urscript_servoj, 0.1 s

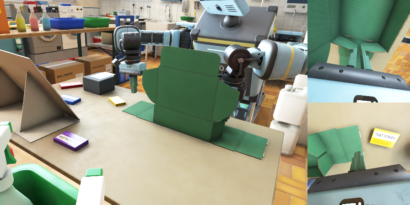R joints 127 52 -87 100 95 -90 47, 544 -271 77, 0 9 -100, 1 -100 -9, 0. L joints 129 30 -90 91 95 -93 -30, 556 135 77, -4 0 -100, -100 3 4, 13. Torso joints 261. Base. Camera 1285 276 415, -79 -47 -39, -53 85 5
servoj([2.2119, 0.9152, -1.5097, 1.7476, 1.6527, -1.5685, 0.8265]) # right
rq_move(255) # right
servoj([2.2568, 0.5167, -1.5706, 1.5945, 1.6529, -1.6185, -0.5252]) # left
rq_move(226) # left
set_torso([0.261])
set_base([0.000, 0.000, 0.0000])

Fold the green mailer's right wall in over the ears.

servoj([2.1567, 0.9911, -1.5215, 1.7368, 1.6600, -1.4947, 0.7318]) # right
servoj([2.2487, 0.5221, -1.5772, 1.5934, 1.6458, -1.6130, -0.5316]) # left
rq_move(225) # left
set_torso([0.259])
set_base([0.000, 0.000, 0.0001])
